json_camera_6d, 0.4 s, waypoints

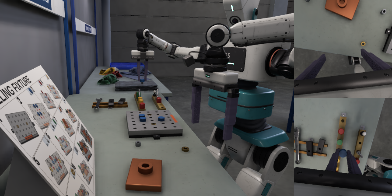R -29 -113 1356, -2 97 26, 99 -1 13, 27. L 186 84 672, -1 97 25, -43 -23 87, 128. Base. Camera 372, 2 -97 -25
{"right": {"position": [-0.029, -0.113, 1.356], "rotation": [-0.129, -0.257, 0.958, 0.991, -0.013, 0.131], "gripper": 0.027}, "left": {"position": [0.186, 0.084, 0.672], "rotation": [-0.901, 0.093, -0.423, -0.433, -0.228, 0.872], "gripper": 0.128}, "base": [0.000, 0.000, 0.000]}

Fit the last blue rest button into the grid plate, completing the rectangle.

{"right": {"position": [0.006, -0.066, 1.222], "rotation": [-0.129, -0.247, 0.960, 0.991, -0.016, 0.129], "gripper": 0.000}, "left": {"position": [0.186, 0.084, 0.672], "rotation": [-0.901, 0.093, -0.423, -0.433, -0.229, 0.872], "gripper": 0.128}, "base": [0.000, 0.000, 0.000]}
